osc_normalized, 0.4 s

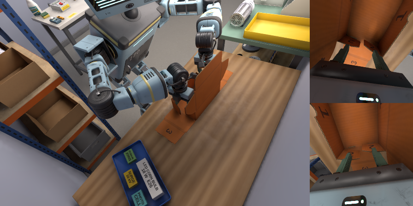R 521 -169 84, 4 1 -100, 100 -1 4, 61. L 532 56 93, 10 0 -99, -99 -4 -10, 70. Base. Camera 828 -565 776, -50 38 -78, 77 60 -20

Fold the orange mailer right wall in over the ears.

[0.000, 0.000, 0.000, 0.000, 0.000, 0.000, -0.11, 0.036, 0.003, -0.110, -0.017, 0.167, 0.013, -0.11, 0.000, 0.000, 0.000]
